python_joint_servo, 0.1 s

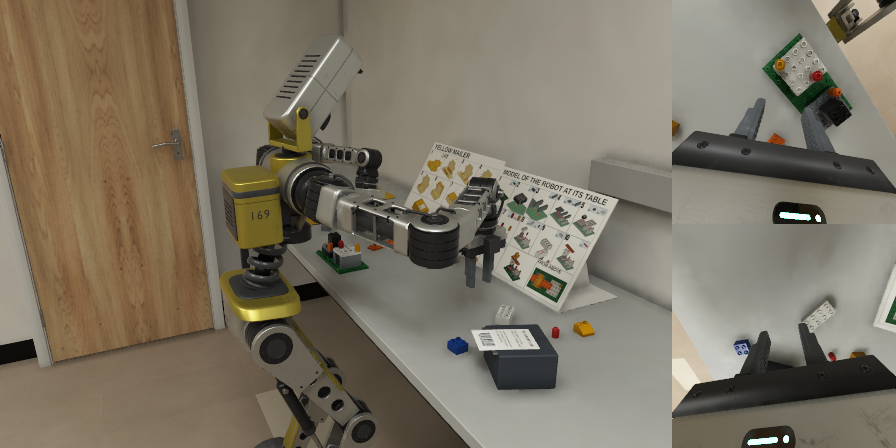R joints 76 76 -74 118 88 -94 -57, 370 -330 112, 0 0 -100, 99 15 0, 40. L joints 81 56 -84 128 101 -87 -71, 296 155 104, -22 -17 -96, -61 79 0, 51. Torso joints 366. Base. Camera -345 -1291 644, 34 89 -32, 93 -37 -4
right.servo_j([1.322, 1.319, -1.288, 2.052, 1.535, -1.634, -1.001])
right.gripper.move(0.040)
left.servo_j([1.420, 0.977, -1.462, 2.228, 1.765, -1.515, -1.246])
left.gripper.move(0.051)
torso.move(0.366)
base.move(0.000, 0.000, 0.000)

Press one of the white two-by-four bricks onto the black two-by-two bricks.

left.servo_j([1.431, 1.053, -1.460, 2.212, 1.701, -1.532, -1.205])
